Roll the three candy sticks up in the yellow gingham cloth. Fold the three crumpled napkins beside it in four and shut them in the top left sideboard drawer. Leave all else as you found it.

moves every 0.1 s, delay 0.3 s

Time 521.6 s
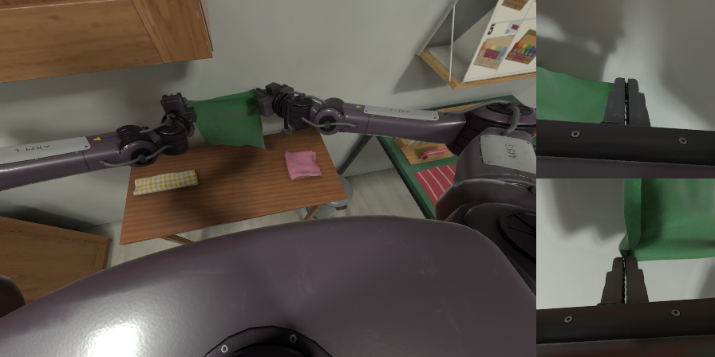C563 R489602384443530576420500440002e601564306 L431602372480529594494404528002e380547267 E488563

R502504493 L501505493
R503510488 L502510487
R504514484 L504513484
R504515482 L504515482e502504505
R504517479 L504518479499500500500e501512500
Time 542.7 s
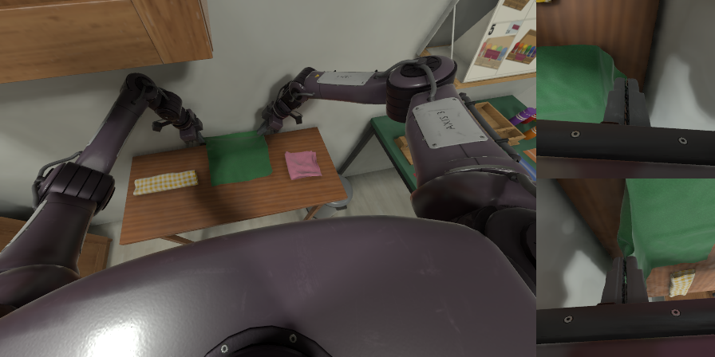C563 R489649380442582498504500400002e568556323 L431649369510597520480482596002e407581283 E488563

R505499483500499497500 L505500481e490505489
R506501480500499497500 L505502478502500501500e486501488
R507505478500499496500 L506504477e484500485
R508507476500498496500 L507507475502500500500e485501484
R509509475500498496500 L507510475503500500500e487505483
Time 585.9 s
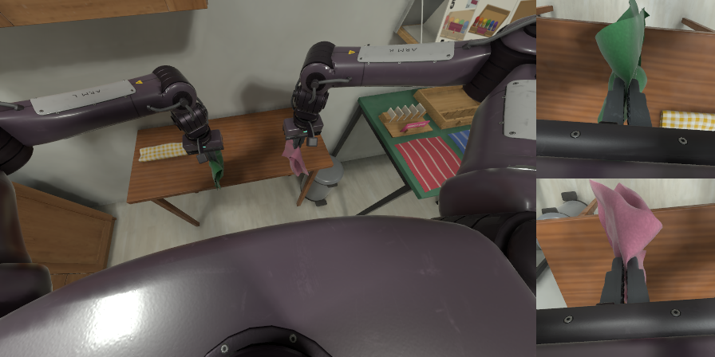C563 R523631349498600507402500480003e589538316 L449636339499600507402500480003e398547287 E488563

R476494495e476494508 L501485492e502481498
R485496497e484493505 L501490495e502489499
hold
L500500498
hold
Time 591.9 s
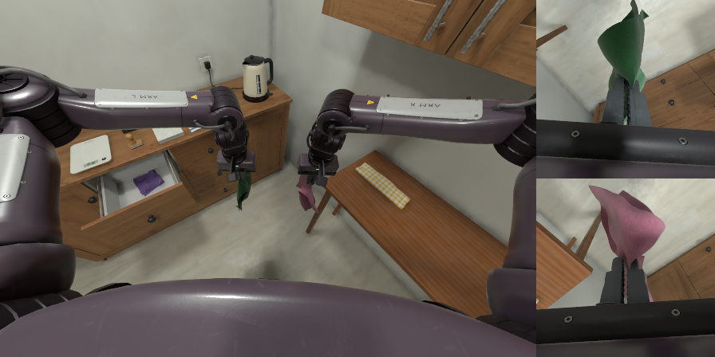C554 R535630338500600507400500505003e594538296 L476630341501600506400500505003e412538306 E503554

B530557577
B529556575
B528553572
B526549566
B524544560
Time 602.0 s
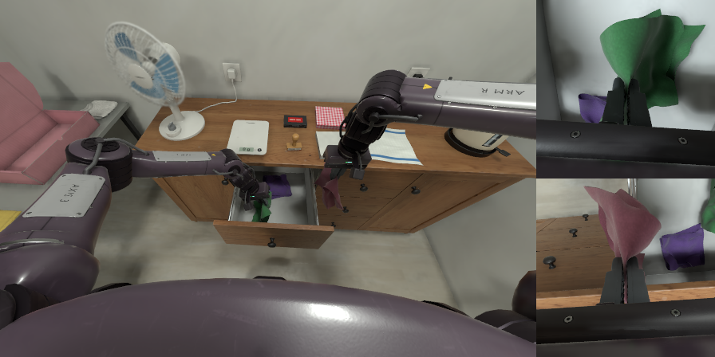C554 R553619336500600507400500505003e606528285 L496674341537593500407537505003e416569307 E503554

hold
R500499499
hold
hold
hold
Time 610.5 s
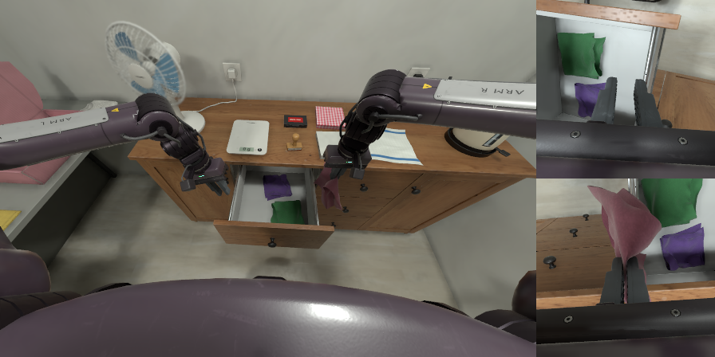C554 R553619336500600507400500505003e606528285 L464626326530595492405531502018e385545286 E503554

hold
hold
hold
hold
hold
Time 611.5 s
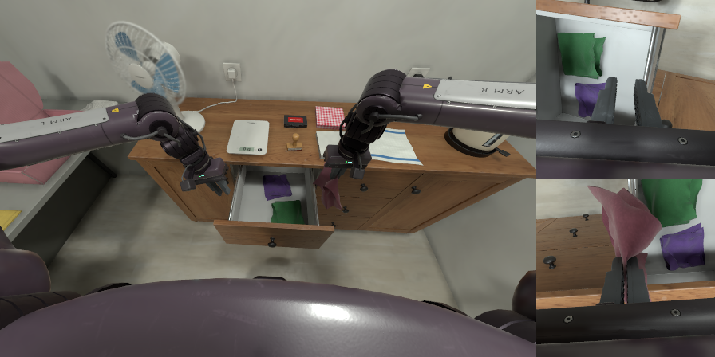C554 R553619336500600507400500505003e606528285 L464626326530595492405531502018e385545286 E503554

hold
hold
hold
hold
R483501500499499501500
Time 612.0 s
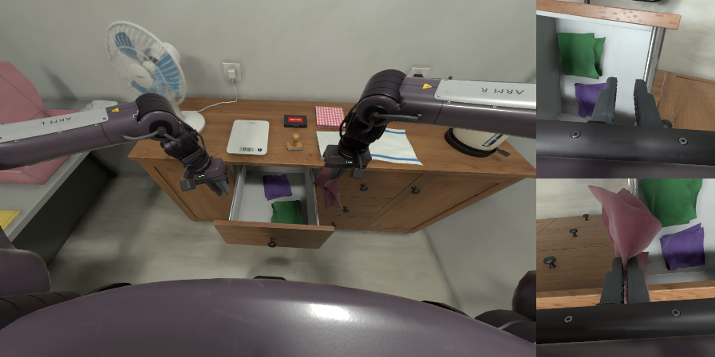C554 R553619336500600507400500505003e606528285 L464626326530595492405531502018e385545286 E503554

R466502501
R461505501499500501500e475500521
R465507500500500502500e478501517
R474508500500500502500
R482511500500500502500
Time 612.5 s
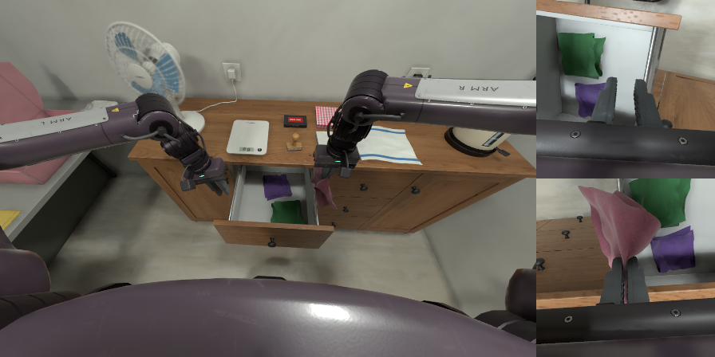C554 R543620337499600506400499504003e602528289 L464626326530595492405531502018e385545286 E503554

R488517500499500503500
R492523500499500503500
R495531501500500503500
R496537500500499503500
R497537500500499504500e496520506
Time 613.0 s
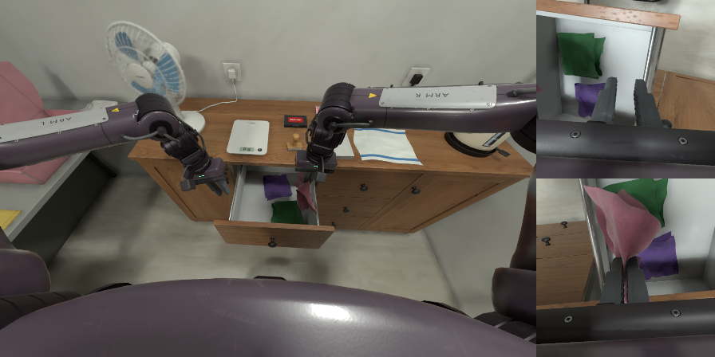C554 R532627338495600505400495504003e594531296 L464626326530595492405531502018e385545286 E503554

R496534500500500504500e496518505
R495529500500500504500e496518504 Le501497502
R494525500500500504500
R493522500500500505500
R492520499499500505500
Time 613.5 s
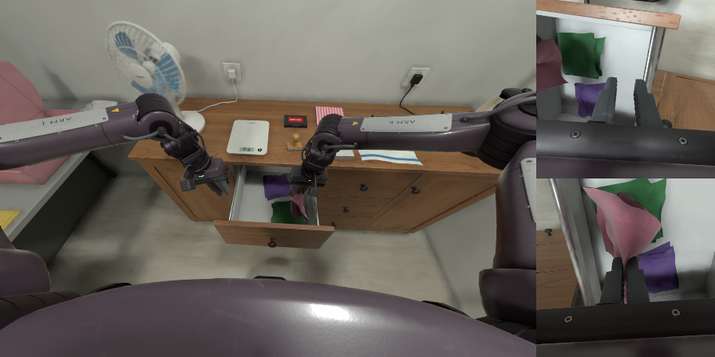C554 R529648338489599503401488504003e592544300 L464626325530595492405531502018e385544286 E503554

R489518499499500505500
R486518499500500506500
R483518499500500506500
R481517499499500506500
R479518500499500507500e487515505
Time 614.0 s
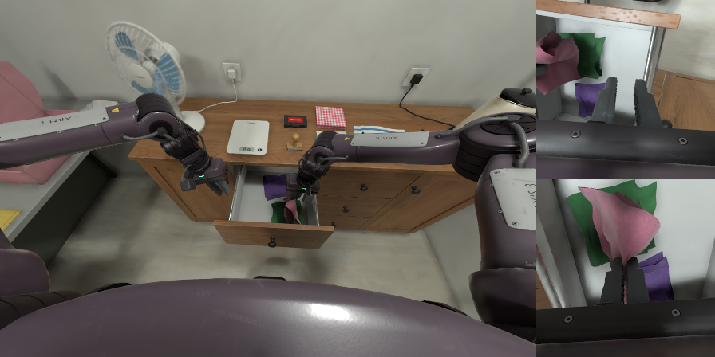C554 R524659338480598502402480504003e590551301 L464626326530595492405531502018e385544286 E503554

R478519500500500508500
R477519500500500508500
R478518500500500508500
R486510499500500505500
R496502499
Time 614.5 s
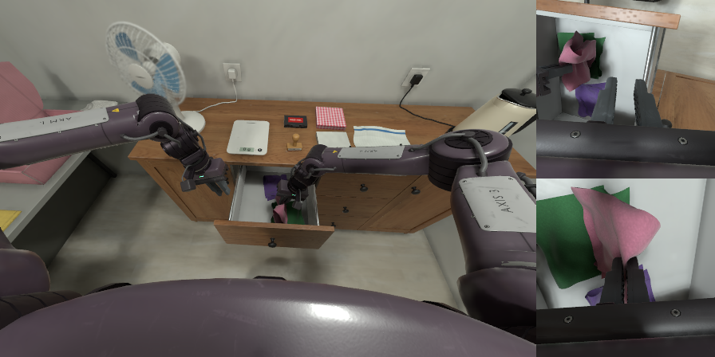C554 R511671339467594500406467505003e585562302 L464627326531595492405531502018e386544286 E503554

R500499499
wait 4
R501499499
hold
hold
R490508500500500504500
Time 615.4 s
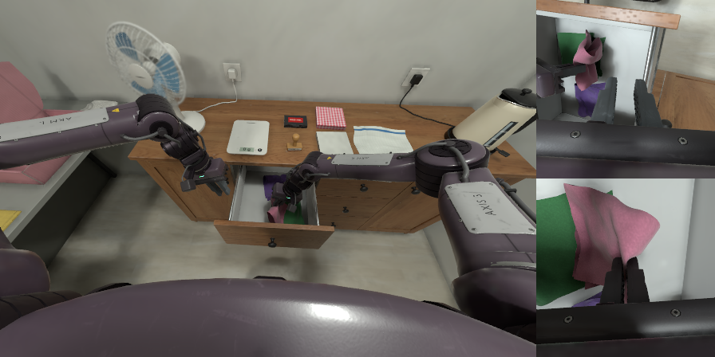C554 R507674339463593500407463505003e583566302 L464627326531595492405531502018e386544286 E503554

R479516501500500507500
R475518500501500508500
R476517501501500508500
R477517501501500507500e483518499
R478516501501501507500e482517499
R479515501501501506500
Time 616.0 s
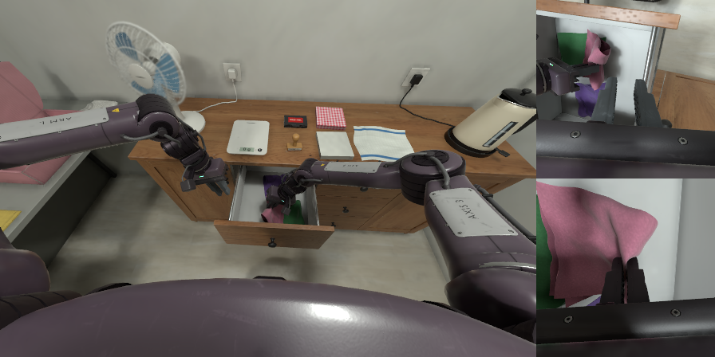C554 R499681339454589500411454505003e580572302 L464627326531595492405531502018e386544286 E503554

R481513500501500505500
R483510500501500505500
R485508501
R487507501501500502500
R488506500501500503500
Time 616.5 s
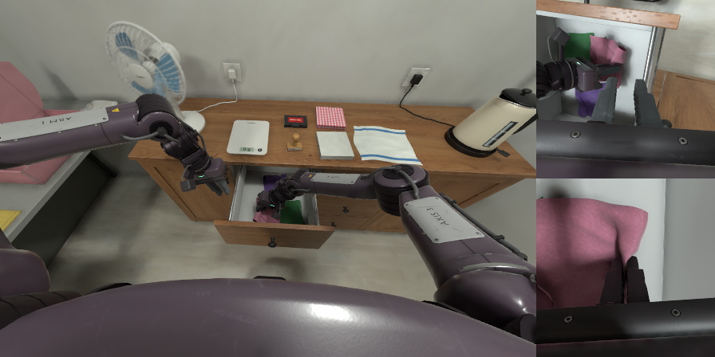C554 R486690340444583501418444505003e569583300 L464626326531595492405531502018e386544286 E503554

R490504501502500503500
R492502501
R495500500501500501500
hold
hold
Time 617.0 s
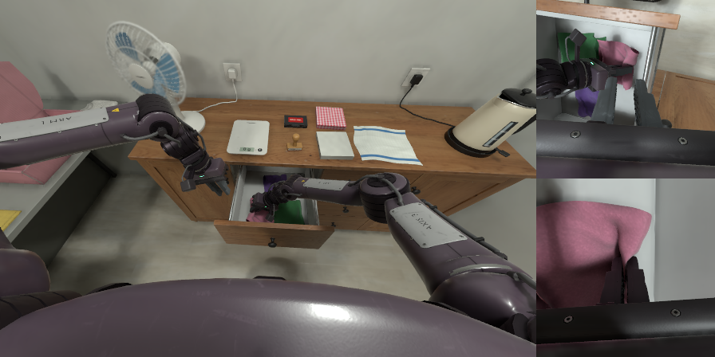C554 R480693341440580502420440504003e564587299 L464626326531595492405531502018e386544286 E503554

hold
R500497499500500500510
R499496499500500500515
R499496499
R499496499
hold
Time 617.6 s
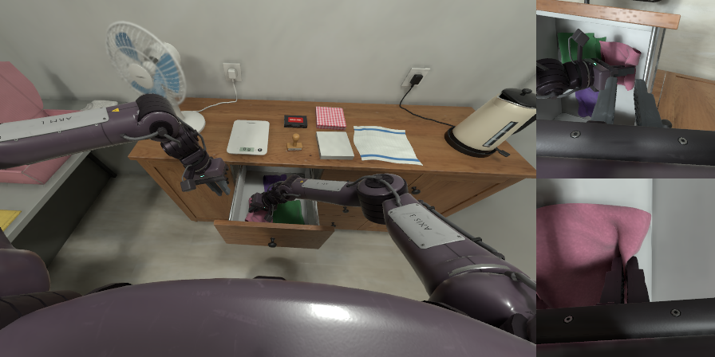C554 R478692341440580503420440503003e563587299 L464626326531595492405531502018e386544286 E503554

R499498499
R498498499
R497498499
R497498499
R496498499
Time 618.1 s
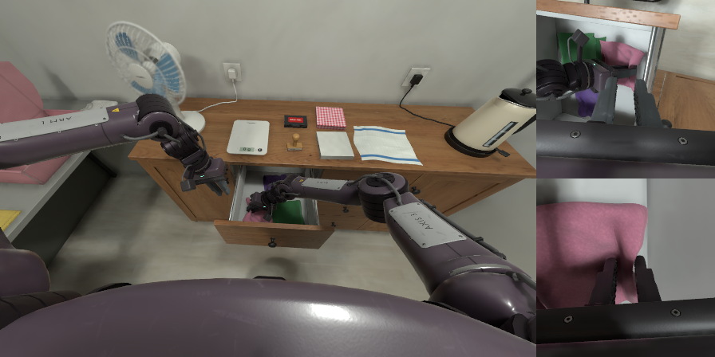C554 R478692341440580503420440503018e563587299 L464626326531595492405531502018e386544286 E503554

R495498500
R493498500
R492497499
R492497499
R495498500
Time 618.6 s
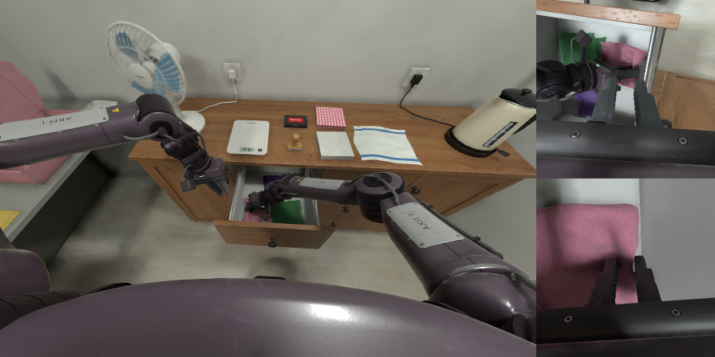C554 R475691341440580503420440503018e561587299 L464626326531595492405531502018e386544286 E503554

hold
hold
hold
R502494499
R502488499e505492505
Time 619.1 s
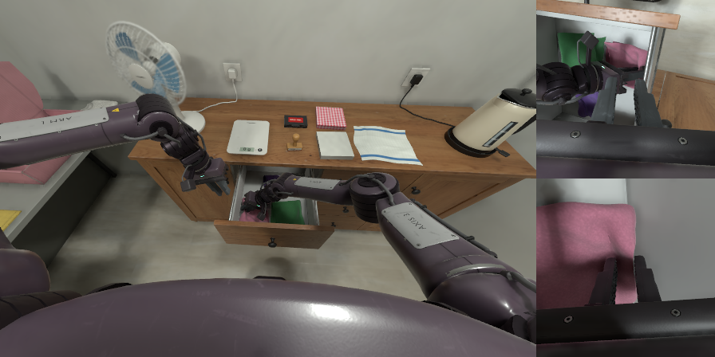C554 R472690341440580503420440503018e559587299 L464626326531595492405531502018e386544286 E503554

R502484499e507489506
R504482499e509489505
R510478499500500499500e514486505
R517474498e521482505
R525469497500500498500
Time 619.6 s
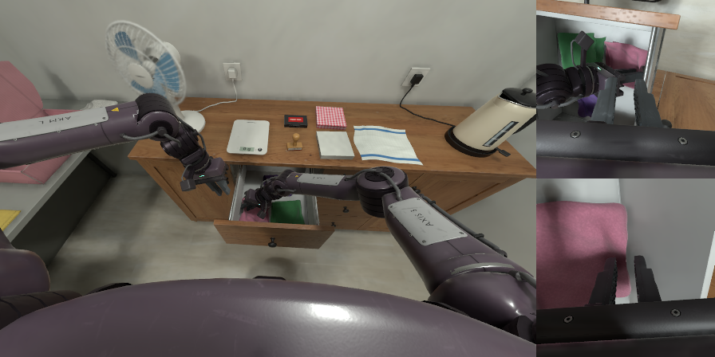C554 R473684341440580503420440503018e563582301 L464626326531595492405531502018e386544286 E503554

R532466497499500498500
R535465498499500498500
R535466497500500498500
R532467497500500497500e526474496
R529469496499499496500e519474497
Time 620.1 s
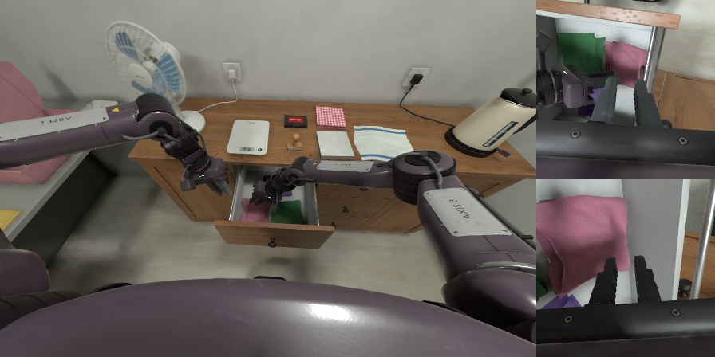C554 R485669340443582503418443504018e576573303 L464626326531595492405531502018e386544286 E503554

R528470496498499496500e519476494
R527470495498500496500e518477493
R527470494499500496500
R528471493499500496500
R529473492499500496500
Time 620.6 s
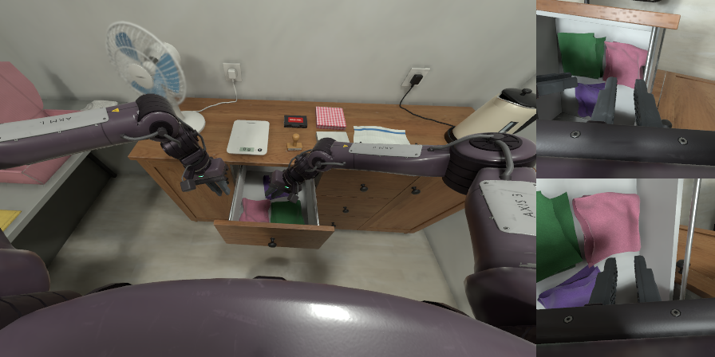C554 R503650339449586502414449505018e594556298 L464626326531595491405531502018e386544286 E503554

R530475491499499496500
R531478489498499495500
R532480486497500494500e513482487
R533481482497500493500
R535483479497499493500
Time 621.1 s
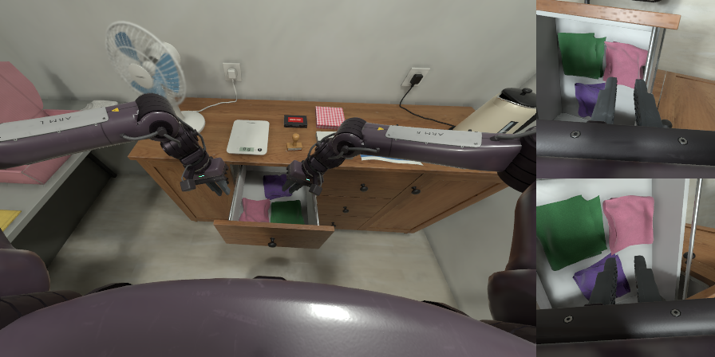C554 R518637335455589501411455505018e603548292 L464626326531595492405531502018e385544286 E503554

R536484476497499493500
R534486476498500493500
R521492484
R507498494
hold
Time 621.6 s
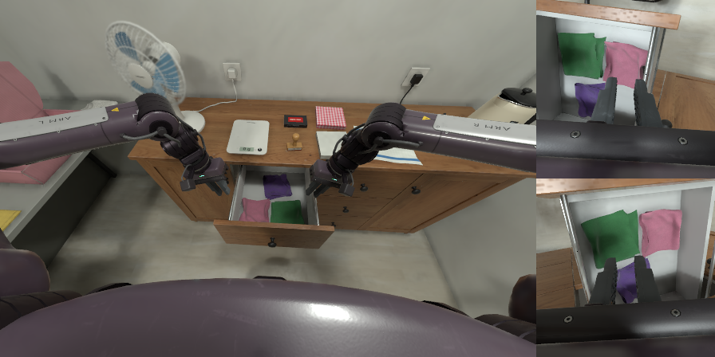C554 R538626323468595496405468507018e615539279 L464626326531595492405531502018e385544286 E503554

hold
hold
hold
R482508511501500503496e486502517
R464517524502500506500e475506530
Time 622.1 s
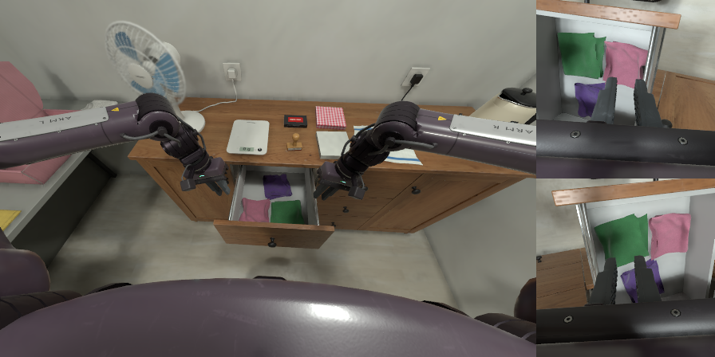C554 R540626322469595495405469507018e616539278 L464626326530595492405531502018e385544286 E503554

R458521528502500506495
R460522526503501506500
R463523522503501507496
R466524518503500508500
R469526514503500506500
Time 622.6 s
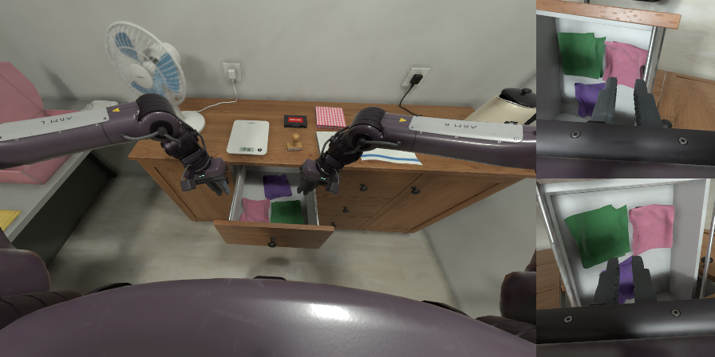C554 R523635333461592498408461506013e605544290 L464627326530595491405531502018e386544286 E503554

R471529512502501505497e477520515
R473531510502501505500
R475532509502500504497
R476533507501500504500
R476534506501500504500
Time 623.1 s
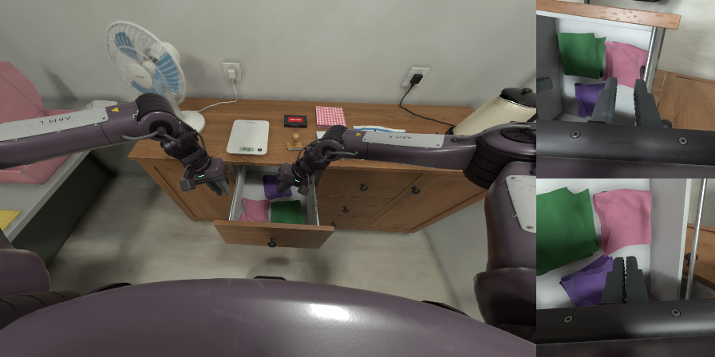C554 R508648341452588500412452505001e596553298 L464626326530595492405531502018e385544286 E503554

R477533506501501504500
R478531505502501504500e475523504
R477531504501500504500
R477532503501500503500
R477532503501500502500
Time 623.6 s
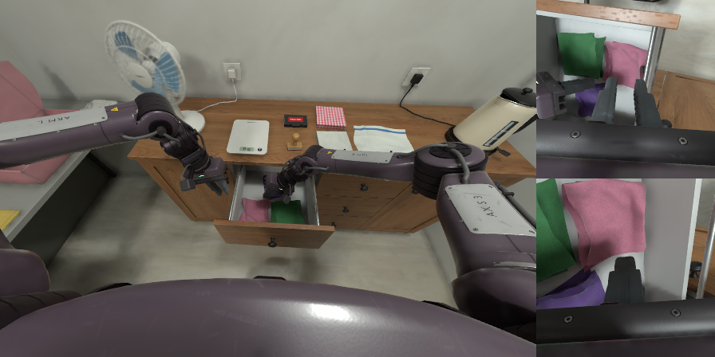C554 R493669345445584502417445504000e581569302 L464626326530595492405531502018e386544286 E503554

R478530503501501503500
R480524502
R483518501500500502500
R487511500
R490506499
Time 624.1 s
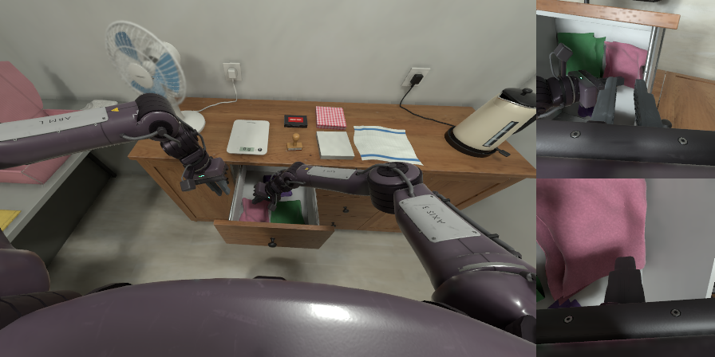C554 R482685347441581502419441504000e567581302 L464626325531595492405531502018e386544286 E503554

R492503500
R493503500
R493502499
R495502499
R495502499
